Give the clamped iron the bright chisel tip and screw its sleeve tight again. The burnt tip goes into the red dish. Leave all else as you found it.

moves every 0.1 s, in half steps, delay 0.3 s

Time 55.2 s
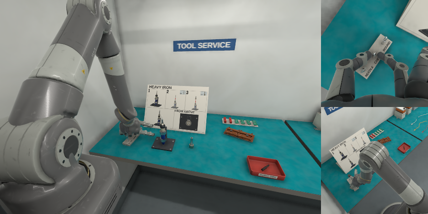C525 R449634449490582557598500518014t500480676i530624658m500517678r470625657e449482385

Rt500503499m500494498r500499501
Rt500507496i500497502m500488494r500496503
Rt500510495i500493506m500482491r500492506
R500494500i500490508r500493506
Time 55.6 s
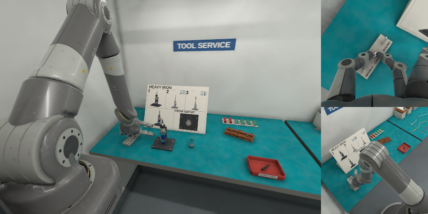C525 R449634449490582557598500518007t500484676i530624658m500514679r470625657e449482385

R500478500t500511495i500492506m500483492r500492506
R498456502498500498500i500494504r500492506e486464472
R492430506498502489500t500511496i500497502r500492506
R491408512498506481500r500492505
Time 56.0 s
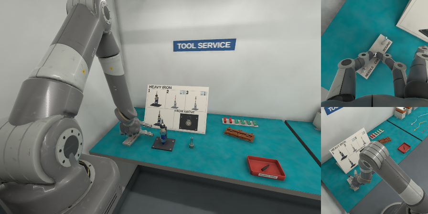C525 R449634449490582557598500518004t500485675i530616665m500512678r470618662e449482384

R500392510497508477500r500492505
R518388502497508475500r500493504
R540394486497508475500i500502498r500493504
R560408472497510475500
